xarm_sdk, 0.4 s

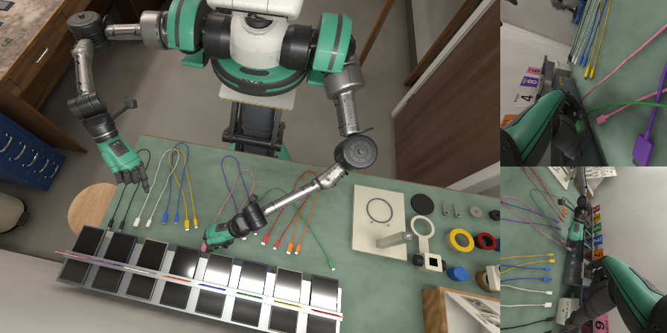R 473 -278 238, 35 -16 -92, 43 90 0, 72, tips 15 -12 123, 15 105 124, 6 44 74, -10 40 66, -22 38 60. L 587 -25 31, 50 -3 -86, 1 100 -3, 0, tips 19 -39 104, 19 -54 106, 7 -45 63, -10 -43 56, -22 -42 51. Base. Camera 671 110 909, -41 -9 -91, -20 98 0
right.set_servo_cartesian([472.7, -277.9, 237.6, 179.7, 22.3, 154.5])
right.set_gripper_position(636)
right.move_thumb(15.1, -12.3, 123.0)
right.move_index(15.1, 105.4, 123.7)
right.move_middle(6.0, 43.7, 74.3)
right.move_ring(-9.9, 40.0, 65.8)
right.move_little(-21.6, 38.4, 60.2)
left.set_servo_cartesian([586.9, -24.8, 30.5, -178.1, 30.1, -179.8])
left.set_gripper_position(0)
left.move_thumb(19.0, -38.8, 104.0)
left.move_index(19.4, -54.2, 105.9)
left.move_middle(6.7, -45.3, 63.3)
left.move_ring(-10.5, -42.7, 55.9)
left.move_little(-21.9, -41.8, 51.1)
base.move(0.0, 0.0, 0.0)

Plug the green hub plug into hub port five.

right.set_servo_cartesian([477.8, -280.1, 232.2, 180.2, 22.5, 155.2])
right.set_gripper_position(574)
right.move_thumb(15.1, -6.3, 125.0)
right.move_index(15.1, 95.4, 125.7)
right.move_middle(5.9, 43.9, 74.0)
right.move_ring(-9.9, 40.0, 66.4)
right.move_little(-21.4, 38.4, 60.1)
left.set_servo_cartesian([596.2, -21.8, 33.3, -178.0, 30.6, -179.2])
left.move_thumb(18.0, -39.9, 104.0)
left.move_index(18.4, -54.2, 105.9)
left.move_middle(6.7, -44.3, 63.4)
left.move_ring(-10.5, -42.8, 56.9)
left.move_little(-21.9, -41.8, 52.1)
